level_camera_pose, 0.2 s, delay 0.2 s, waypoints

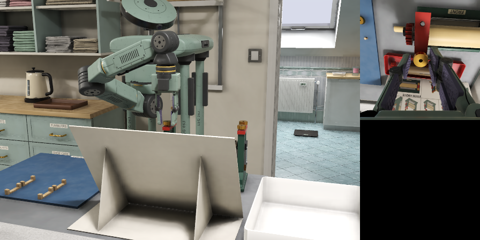R -45 283 1274, 0 100 0, 98 0 -19, 34. Base. Camera 1358, 0 22 98, 100 1 0
R489571568500600500598500481034 B500500500

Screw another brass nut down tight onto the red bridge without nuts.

R489571568500600500594500534023
